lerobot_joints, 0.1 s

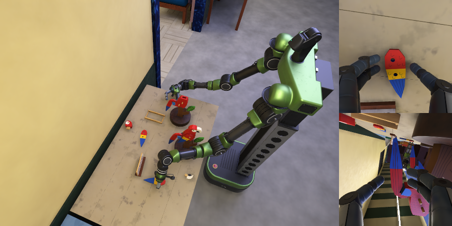R joints -4 32 42 -64 57 -43, 687 44 123, -5 100 0, -95 -4 -31, 44, tips 0 -31 146, 12 29 146, -12 30 147. L joints 37 30 73 148 78 55, 528 631 34, 0 0 -100, -3 100 0, 56, tips 0 36 145, 12 -37 147, -12 -37 147. Torso joints 628. Base. Camera 367 994 1366, 19 -55 -82, -93 -35 2
{"right_j1.pos": -3.9, "right_j2.pos": 31.9, "right_j3.pos": 41.9, "right_j4.pos": -63.6, "right_j5.pos": 57.2, "right_j6.pos": -42.6, "right_grip.pos": 35, "right_thumb_x.pos": 0.0, "right_thumb_y.pos": -31.0, "right_thumb_z.pos": 145.6, "right_index_x.pos": 11.5, "right_index_y.pos": 29.4, "right_index_z.pos": 146.1, "right_middle_x.pos": -11.5, "right_middle_y.pos": 30.2, "right_middle_z.pos": 146.7, "left_j1.pos": 37.2, "left_j2.pos": 29.7, "left_j3.pos": 72.6, "left_j4.pos": 147.8, "left_j5.pos": 78.4, "left_j6.pos": 54.6, "left_grip.pos": 45, "left_thumb_x.pos": 0.0, "left_thumb_y.pos": 36.4, "left_thumb_z.pos": 145.3, "left_index_x.pos": 11.5, "left_index_y.pos": -37.1, "left_index_z.pos": 146.6, "left_middle_x.pos": -11.5, "left_middle_y.pos": -37.1, "left_middle_z.pos": 146.8, "t1.pos": 628.3, "forward.pos": 0.0, "left.pos": 0.0, "turn_left.pos": 0.0}

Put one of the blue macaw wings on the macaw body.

{"right_j1.pos": -3.9, "right_j2.pos": 31.9, "right_j3.pos": 42.0, "right_j4.pos": -63.6, "right_j5.pos": 57.2, "right_j6.pos": -42.6, "right_grip.pos": 35, "right_thumb_x.pos": 0.0, "right_thumb_y.pos": -31.8, "right_thumb_z.pos": 145.5, "right_index_x.pos": 11.5, "right_index_y.pos": 30.2, "right_index_z.pos": 146.0, "right_middle_x.pos": -11.5, "right_middle_y.pos": 30.3, "right_middle_z.pos": 146.6, "left_j1.pos": 37.1, "left_j2.pos": 29.3, "left_j3.pos": 70.8, "left_j4.pos": 147.5, "left_j5.pos": 76.5, "left_j6.pos": 55.8, "left_grip.pos": 46, "left_thumb_x.pos": 0.0, "left_thumb_y.pos": 39.0, "left_thumb_z.pos": 145.3, "left_index_x.pos": 11.5, "left_index_y.pos": -36.9, "left_index_z.pos": 146.5, "left_middle_x.pos": -11.5, "left_middle_y.pos": -36.9, "left_middle_z.pos": 146.8, "t1.pos": 628.3, "forward.pos": 0.0, "left.pos": -0.2, "turn_left.pos": 0.0}
